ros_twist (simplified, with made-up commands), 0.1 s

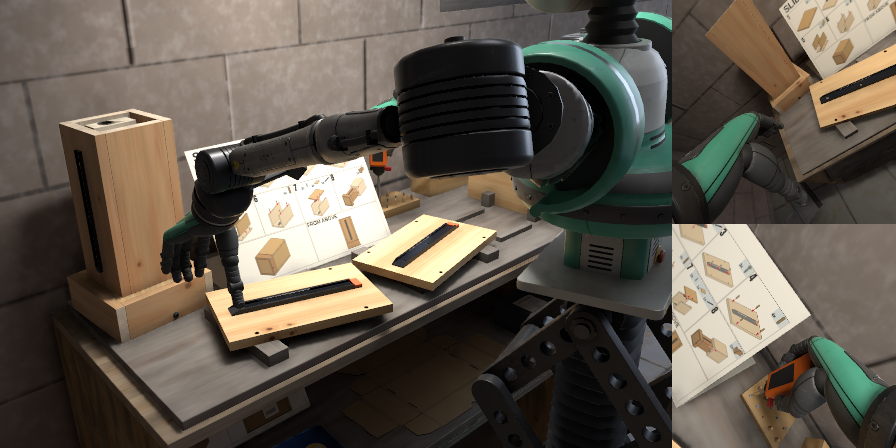R 593 -334 1017, 5 -1 -100, 97 22 5, 36, tips 5 19 123, 21 68 125, 4 72 125, -12 75 122, -28 83 110. L 395 398 1040, -1 -1 -100, -97 26 1, 96, tips 15 12 123, 21 -106 124, 4 -106 125, -13 -107 122, -28 -104 102. Base. Camera -207 944 1454, 54 -75 -38, -82 -58 -3

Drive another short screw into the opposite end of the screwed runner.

right_twist: {linear: {x: 0.000, y: 0.000, z: 0.000}, angular: {x: 0.00, y: 0.00, z: 0.00}}
right_gripper: {position: 0.021}
right_thumb: {thumb_x: 0.000, thumb_y: 0.000, thumb_z: 0.000}
right_index: {index_x: 0.000, index_y: 0.000, index_z: 0.000}
right_middle: {middle_x: 0.000, middle_y: 0.000, middle_z: 0.000}
right_ring: {ring_x: 0.000, ring_y: 0.000, ring_z: 0.000}
right_little: {little_x: 0.000, little_y: 0.000, little_z: 0.000}
left_twist: {linear: {x: 0.000, y: 0.000, z: 0.000}, angular: {x: 0.00, y: 0.00, z: 0.00}}
left_gripper: {position: 0.096}
left_thumb: {thumb_x: 0.000, thumb_y: 0.000, thumb_z: 0.000}
left_index: {index_x: 0.000, index_y: 0.000, index_z: 0.000}
left_middle: {middle_x: 0.000, middle_y: 0.000, middle_z: 0.000}
left_ring: {ring_x: 0.000, ring_y: 0.000, ring_z: 0.000}
left_little: {little_x: 0.000, little_y: 0.000, little_z: 0.000}
cmd_vel: {linear: {x: 0.000, y: 0.000}, angular: {z: 0.00}}
